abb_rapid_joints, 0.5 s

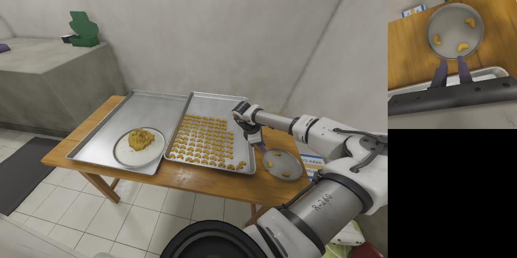R joints 50 105 -108 103 -103 96 138, 749 -151 84, 3 -60 -80, -100 -5 0, 22. Torso joints 520. Base. Camera 248 25 615, 68 22 -70, 30 -95 0
MoveAbsJ [50.0,105.3,-108.5,102.7,-103.1,96.4,138.4], vmax, fine, tool0;
g_MoveTo 21.7;
Set_torso [520.0];
Set_base [0.0,0.0,0.0];

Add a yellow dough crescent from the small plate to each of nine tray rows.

MoveAbsJ [64.6,105.3,-108.3,111.9,-106.5,93.3,136.4], vmax, fine, tool0;
Set_torso [521.0];
Set_base [0.0,-0.1,0.0];
